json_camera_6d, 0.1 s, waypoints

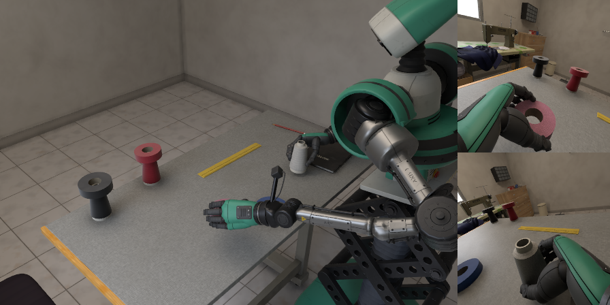R 248 24 1482, -48 84 -26, -85 -38 37, 50, tips 15 13 124, 21 77 125, 4 79 126, -12 78 121, -28 74 109. L -5 156 1168, -26 15 95, 97 4 26, 80, tips 16 0 126, 21 -89 126, 4 -99 125, -12 -96 122, -28 -93 107. Camera 1615, 1 -85 -53
{"right": {"position": [0.248, 0.024, 1.482], "rotation": [-0.216, -0.401, -0.890, -0.848, -0.376, 0.375], "gripper": 0.050, "thumb": [0.015, 0.013, 0.124], "index": [0.021, 0.077, 0.125], "middle": [0.004, 0.079, 0.126], "ring": [-0.012, 0.078, 0.121], "little": [-0.028, 0.074, 0.109]}, "left": {"position": [-0.005, 0.156, 1.168], "rotation": [-0.002, -0.988, 0.156, 0.966, 0.038, 0.257], "gripper": 0.080, "thumb": [0.016, 0.000, 0.126], "index": [0.021, -0.089, 0.126], "middle": [0.004, -0.099, 0.125], "ring": [-0.012, -0.096, 0.122], "little": [-0.028, -0.093, 0.107]}}

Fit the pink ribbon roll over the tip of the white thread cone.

{"right": {"position": [0.244, 0.030, 1.489], "rotation": [-0.221, -0.400, -0.889, -0.842, -0.382, 0.381], "gripper": 0.036, "thumb": [0.016, 0.033, 0.121], "index": [0.021, 0.067, 0.124], "middle": [0.004, 0.072, 0.124], "ring": [-0.013, 0.076, 0.122], "little": [-0.028, 0.074, 0.109]}, "left": {"position": [-0.003, 0.120, 1.210], "rotation": [0.106, -0.983, 0.150, 0.987, 0.122, 0.108], "gripper": 0.066, "thumb": [0.014, -0.015, 0.127], "index": [0.021, -0.084, 0.126], "middle": [0.004, -0.092, 0.125], "ring": [-0.013, -0.093, 0.121], "little": [-0.028, -0.094, 0.107]}}
